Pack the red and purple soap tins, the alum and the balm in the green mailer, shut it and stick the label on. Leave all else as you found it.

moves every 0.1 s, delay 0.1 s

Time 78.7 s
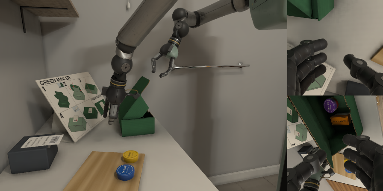C513 R516520469453587487588546491025t500477645i523520647m500520646r477521646e582446548 L464565426476595521515525404025t500522645i523480646m500480647r477479647e528450366

R481497478512483493500 L497520517
R482502484508488495500 L500517516
R489502492504493497500 L502509510
hold
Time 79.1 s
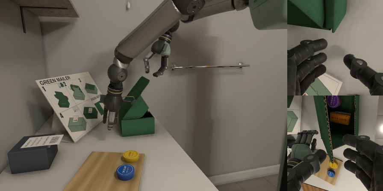C513 R508520461463593492591538518025t500477645i523520647m500520646r477521646e567441533 L463573434479595521515525404025t500522645i523480646m500480647r477479647e533461384

hold
hold
hold
hold
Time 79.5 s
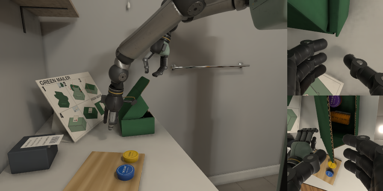C513 R508520461464593492591537519025t500477645i523520647m500520646r477521646e566441531 L463573434478595521515525404025t500522645i523480646m500480647r477479647e534462386

R500500500 L503499499
R499500500
hold
L503499499
